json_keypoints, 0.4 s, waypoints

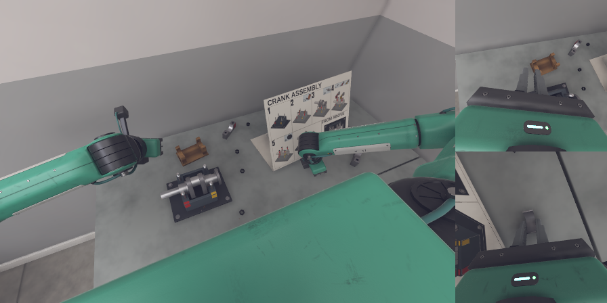R 346 -518 15, -11 -47 -88, -97 24 0, 20. L 555 52 216, 65 -27 -71, -39 -92 0, 14. Base. Head -22 54. Camera 122 -29 684, 54 -22 -81, -37 -93 0
{"right": {"points": [359.5, -461.7, 120.7, 365.3, -522.4, 15.5, 326.9, -512.8, 15.3]}, "left": {"points": [477.0, 84.1, 301.4, 548.7, 36.2, 216.3, 561.7, 67.1, 216.5]}, "base": [0.0, 0.0, 0.000], "head": [-0.384, 0.942]}

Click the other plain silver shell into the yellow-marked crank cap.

{"right": {"points": [360.3, -463.1, 123.5, 363.2, -523.1, 18.2, 330.6, -515.0, 18.1]}, "left": {"points": [476.8, 84.3, 301.4, 548.6, 36.5, 216.3, 561.5, 67.4, 216.5]}, "head": [-0.385, 0.942]}
